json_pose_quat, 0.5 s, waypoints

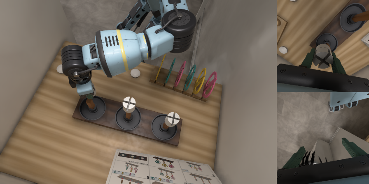R 255 -338 399, 0 0 -100, 0 100 0, 110. L 491 527 194, 0 -1 -100, 14 99 -1, 45. Base. Camera 464 832 834, -21 -32 -92, -91 41 7
{"right": {"position": [0.255, -0.338, 0.399], "rotation": [0.000, 0.001, 1.000, 0.000], "gripper": 0.110}, "left": {"position": [0.491, 0.527, 0.194], "rotation": [0.002, 0.071, 0.997, -0.005], "gripper": 0.045}, "base": [0.000, 0.000, 0.000]}

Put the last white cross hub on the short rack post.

{"left": {"position": [0.509, 0.547, 0.184], "rotation": [0.003, 0.119, 0.993, 0.001], "gripper": 0.035}}
